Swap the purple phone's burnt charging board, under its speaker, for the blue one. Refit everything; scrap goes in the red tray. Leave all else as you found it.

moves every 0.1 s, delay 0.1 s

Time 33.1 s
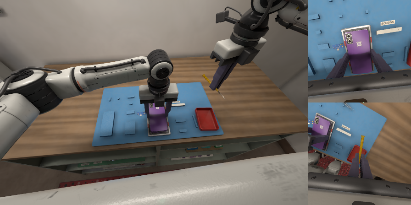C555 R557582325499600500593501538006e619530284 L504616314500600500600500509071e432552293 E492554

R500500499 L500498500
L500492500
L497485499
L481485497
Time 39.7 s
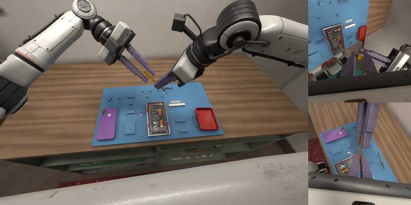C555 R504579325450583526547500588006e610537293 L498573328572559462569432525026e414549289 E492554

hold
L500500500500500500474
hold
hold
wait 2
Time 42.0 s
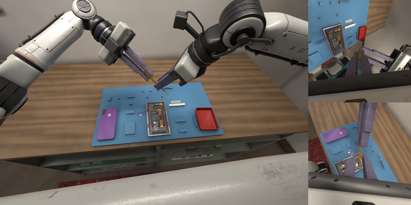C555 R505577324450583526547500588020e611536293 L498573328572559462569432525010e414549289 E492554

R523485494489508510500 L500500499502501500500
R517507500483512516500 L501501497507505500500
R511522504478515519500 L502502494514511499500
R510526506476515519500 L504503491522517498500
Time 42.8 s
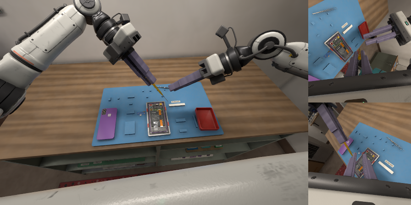C554 R517584324423564506557564552020e627544272 L499575322561572468566431470010e413549289 E492554

R505526503472509513500 L504504487526530500500
R493528499474507511500 L504504486524531501500e503490503
R477527495481504508500 L504504486523531502500e505489504
R460523490491502503500 L504503487522532503500e510492505
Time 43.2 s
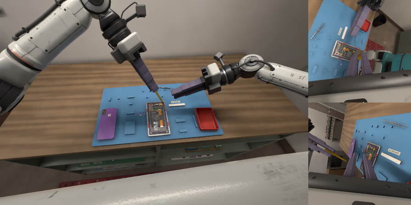C555 R519596326412546494546588511020e625552272 L501577316548584475541453422010e414546289 E492554

R450520486498501500500 L504503486520533504500e512494505
R447519484 L503503486519534504500e511490505
R449519485 L503503486517535505500e512489505
R451518486 L503503487516535506500
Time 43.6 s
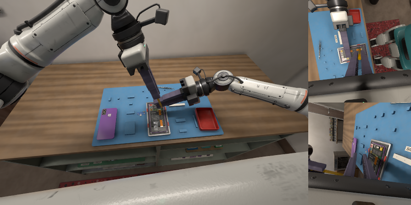C554 R499605320410543492543590503020e617560280 L503578310532593483496483401010e418542291 E492554

R459515489 L504502487514536507500
R472510492 L504502487513536507500e515477505
R485506496 L504502486511536508500e516477504
L504502486509537509500e518475503
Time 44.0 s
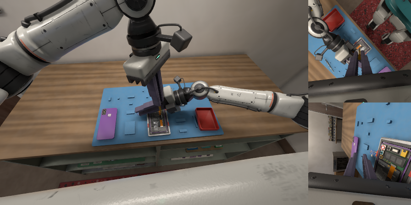C555 R481612315410543492543590503020e607565287 L505579305515599492446501416010e425535294 E492554

R500501500 L507510489507538508500e519479502
L513522494505538505500
R500500500 L516527498503532503500
L514523500501522501500
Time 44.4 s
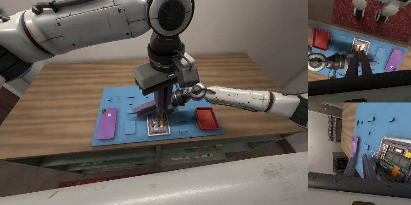C554 R480612315410543492543590503020e606566288 L508584300501600499409500460010e433528295 E492554

L508515500500513500500
L503506500
L501501500
hold
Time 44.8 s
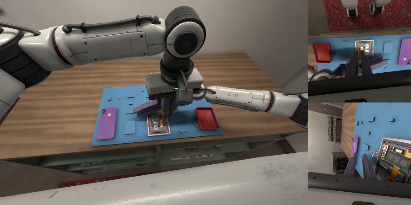C555 R480612315410543492543590503020e606565288 L512591300499600499402499481010e438532295 E492554

hold
L500501500500519500500
L500501500500538500500
L500501500500544500500
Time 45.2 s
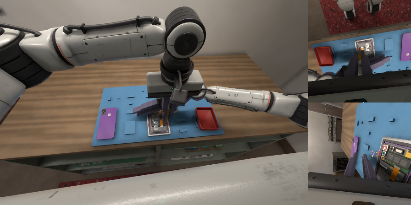C555 R480612315410543492543590503020e606565288 L512591300499600500400499501010e438532295 E492554

L500502500500544499500
L500502501500544499500e498499500
L499502501500544500500
L500502501501544500500
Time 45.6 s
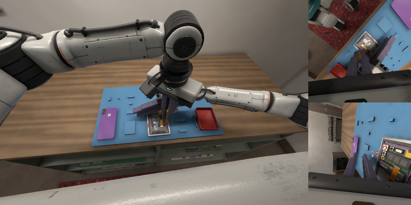C555 R480612315410543492543590503020e606566288 L512592300500600500422500563010e438534295 E492554

L500502500500541500500
L500500500500526500500
hold
hold
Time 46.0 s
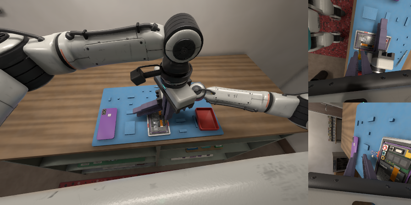C555 R480613315410543492543590503020e606566288 L512593300500600500460500592010e438534295 E492554

L500500501500500500500
hold
hold
hold
L499502499
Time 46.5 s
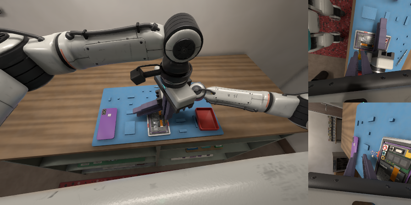C555 R480612315410543492543590503020e606566288 L512593300500600500460500592010e438534295 E492554

L499503499
L499504500
L500504500
L500503500
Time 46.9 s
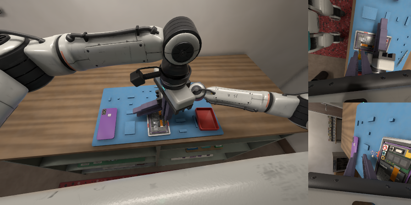C555 R480612315410543492543590503020e606566288 L512594300500600500460500592010e437535295 E492554

hold
hold
L500499500
L500497500
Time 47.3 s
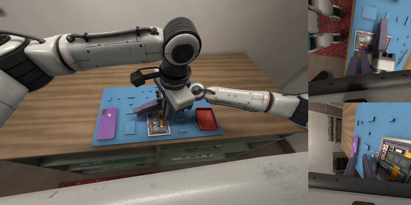C554 R480613315410543492543590503020e606566288 L512594300500600500460500592010e437535295 E492554

hold
L501500500
L501502500
L500504500
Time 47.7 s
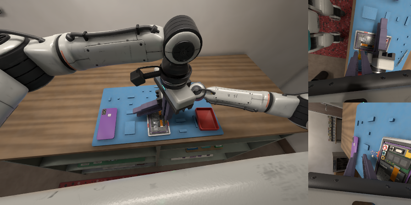C555 R480612315410543492543590503020e606566288 L512594300500600500460500592010e437534295 E492554

hold
hold
hold
hold
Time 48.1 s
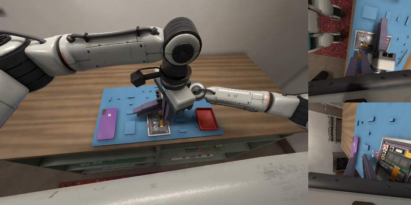C554 R480612315410543492543590503020e606566288 L512594300500600500460500592010e437535295 E492554

L500501500500475500500
L500501500500450500500e501497501
L501501499500441500500
L501501499500441500500
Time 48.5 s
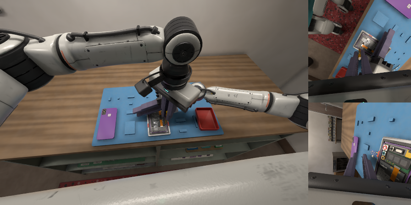C554 R480612315410543492543590503020e606566288 L512594300500600500423500563010e438534295 E492554

L501501500499441500500
L501501500499440500500
L501501500500440500500
L501501500500440500500e499498500
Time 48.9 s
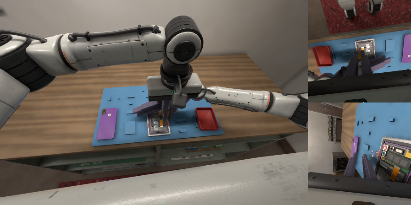C555 R480612315410543492543590503020e606566288 L512594300500600500402500479010e438535295 E492554

L501501500500440500500
R500500500 L500501500500441500500
L500501500500441500500
L500501500500441500500
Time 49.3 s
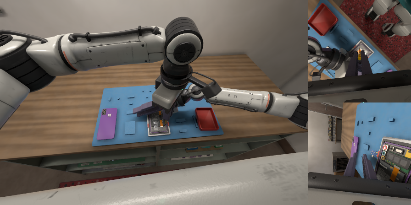C554 R480613315410543492543590503020e606566288 L512594300500600500456500410010e438535295 E492554

L500501500500441500500e499500500
L500501500499441500500
L500501501499440500500
L500501500500440500500e499499500
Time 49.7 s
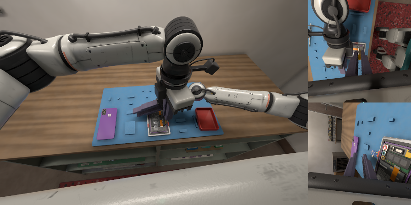C554 R480612315410543492543590503020e606566288 L512594301500600500553500415010e438535295 E492554

L500501500500441500500
L499501500500441500500
L499501500500441500500
L499501500500441499500e498500500
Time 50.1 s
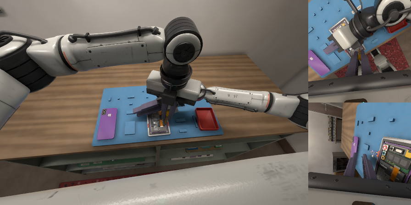C554 R480613315410543492543590503020e606566288 L512594301500600500597500477010e438535295 E492554

L500501500500440499500
L500501500499440500500
L500501499499441500500
L500501499500445500500
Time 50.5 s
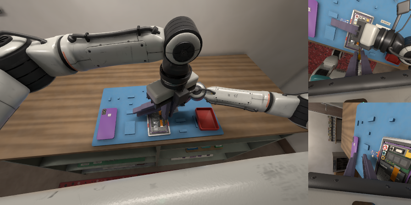C554 R480612315410543492543590503020e606566288 L512594301500600500578500562010e438535295 E492554

L500501500500466500500e499498500
L500501500500488500500
hold
hold
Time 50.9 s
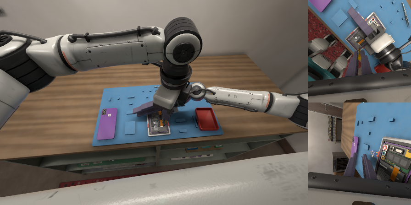C554 R480613315410543492543590503020e606566288 L512594300500600500546500589009e438535295 E492554

hold
L500499500
L500497500500504500500
L500497501500525500500
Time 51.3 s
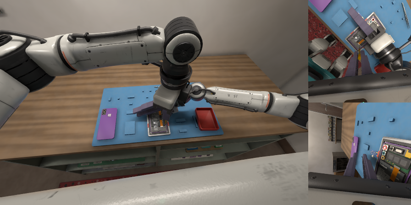C555 R480613315410543492543590503020e606566288 L512594300500600500548500588009e438535295 E492554

L500499501500548500500
L501500500500557500500
L501500500500559500500
L501500500500559500500
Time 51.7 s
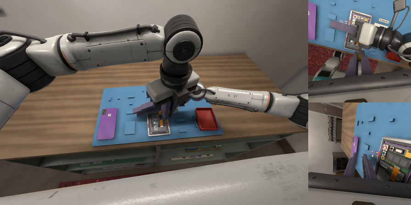C555 R480613315410543492543590503020e606566288 L512593300500600500593500538009e438535295 E492554

L500500500500559500500e499498500
L500500499500560500500
L500500499500560500500
L501500499500559500500
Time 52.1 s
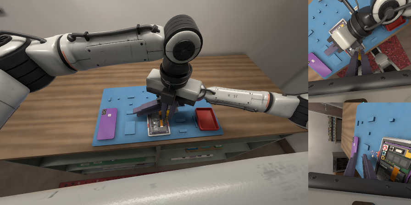C555 R480613315410543492543590503020e606566288 L512593300500600500587500451009e438535295 E492554

L501500500500559500500
L500500500500559500500e499498500
L500500499501559500500
L499500499501559500500
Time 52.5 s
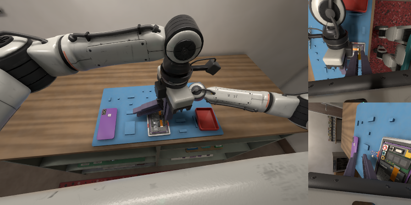C555 R480613315410543492543590503020e606566288 L513593300500600499516499401009e438535295 E492554

L499500499500560500500
L499500500500560500500
L500500500500559500500e498498500
L500500500500559500500
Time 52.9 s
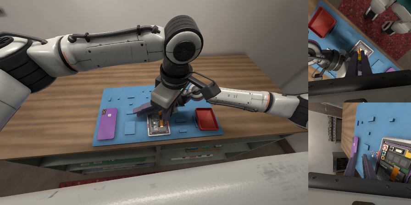C555 R480613315410543492543590503020e606566288 L512593300500600500425500434009e438535295 E492554

L499500501500559500500
L499500500500559500500
L499500500500559500500
L500500501500560500500e498498500
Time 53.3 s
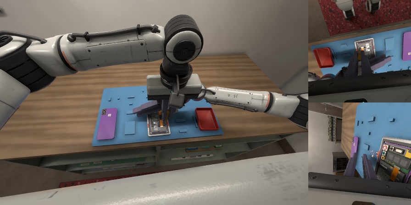C555 R480613315410543492543590503020e606566288 L512593300499600500400499506009e438535295 E492554

L500500501500560500500
L500500501500559500500
L500500500500555499500
L500502500500534499500
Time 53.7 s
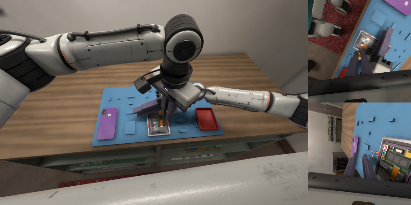C555 R480612315410543492543590503020e606566288 L512593300499600500442500582009e438535295 E492554

L500504501500512500500
hold
L500501500
hold
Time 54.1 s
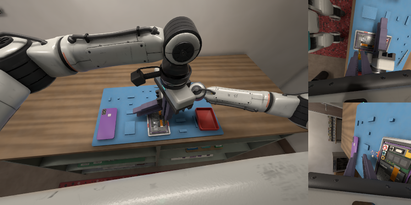C554 R480612315410543492543590503020e606566288 L512594300500600500460500592009e438536295 E492554

hold
L500501500500475500500e499498500
L500501499500450500500
L500501499500441500500
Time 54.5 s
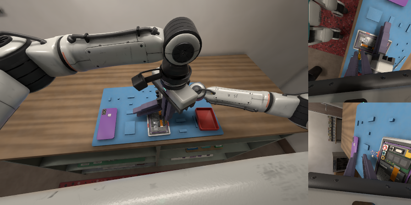C554 R480613315410543492543590503020e606566288 L512594300500600500430500571010e438535295 E492554

L500501499500441500500
L501501499499440500500e499500500
L501501499499440500500
L501501500500441500500
